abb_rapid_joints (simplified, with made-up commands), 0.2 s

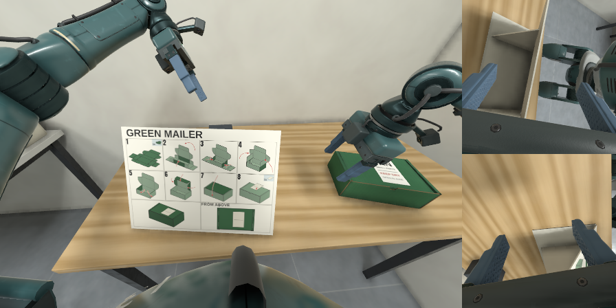R joints 131 64 -121 117 -71 73 -44, 423 -247 199, 17 21 -96, -98 -1 -18, 80. L joints 108 24 -87 49 140 -112 -37, 500 118 344, -43 -51 -75, -86 -1 50, 100. Torso joints 316. Base. Head 4 40. Camera 114 6 473, 76 5 -65, 7 -100 0
T_ROB_R: MoveAbsJ [131.1,63.9,-121.5,116.7,-71.1,72.5,-44.4], v10, fine, tool0;
T_ROB_R: g_MoveTo 79.6;
T_ROB_L: MoveAbsJ [107.8,23.8,-86.7,49.5,140.4,-112.0,-37.4], v10, fine, tool0;
T_ROB_L: g_MoveTo 100.3;
Set_torso [315.9];
Set_base [0.0,0.0,0.0];
Set_head [3.9,40.2];

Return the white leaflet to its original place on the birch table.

Stop;
